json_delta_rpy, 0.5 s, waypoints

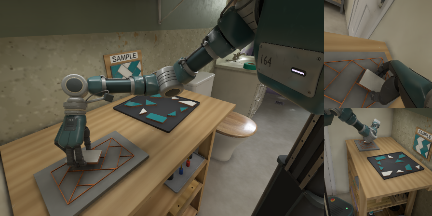R 561 -81 54, 3 -7 -100, -6 100 -8, 45, tips 15 17 124, 23 76 126, 6 76 125, -10 42 56, -22 42 51. Base. Camera 294 263 424, 3 -87 -49, -100 -2 -1

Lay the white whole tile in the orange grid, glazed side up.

{"arm": {"position": {"x": -2.1, "y": 3.2, "z": -5.1}, "rotation": {"roll": 1.4, "pitch": 1.1, "yaw": 0.0}, "grip": 0.31, "thumb": {"thumb_x": 0.4, "thumb_y": 11.4, "thumb_z": -1.9}, "index": {"index_x": -0.6, "index_y": -6.2, "index_z": -0.7}, "middle": {"middle_x": -0.1, "middle_y": -5.4, "middle_z": -1.2}, "ring": {"ring_x": -0.1, "ring_y": 0.2, "ring_z": -0.2}, "little": {"little_x": 0.3, "little_y": 0.0, "little_z": 0.0}}, "base": {"forward": -0.1, "left": 0.0, "turn_left": 0.0}}
